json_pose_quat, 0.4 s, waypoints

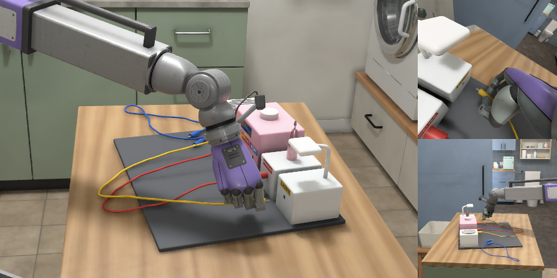R 741 -436 40, 23 23 -95, 21 -96 -18, 0, tips 19 37 104, 19 58 104, 7 33 70, -8 29 64, -17 31 56. Base. Camera 541 -1441 675, 10 89 -44, 99 -9 4
{"arm": {"position": [0.741, -0.436, 0.040], "rotation": [0.104, -0.982, -0.095, -0.128], "gripper": 0.000, "thumb": [0.019, 0.037, 0.104], "index": [0.019, 0.058, 0.104], "middle": [0.007, 0.033, 0.070], "ring": [-0.008, 0.029, 0.064], "little": [-0.017, 0.031, 0.056]}, "base": [0.000, 0.000, 0.000]}

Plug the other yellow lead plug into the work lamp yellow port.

{"arm": {"position": [0.749, -0.435, 0.041], "rotation": [0.105, -0.979, -0.121, -0.129], "thumb": [0.020, 0.043, 0.100], "index": [0.020, 0.054, 0.102], "middle": [0.007, 0.033, 0.069], "ring": [-0.009, 0.029, 0.063], "little": [-0.016, 0.031, 0.056]}}
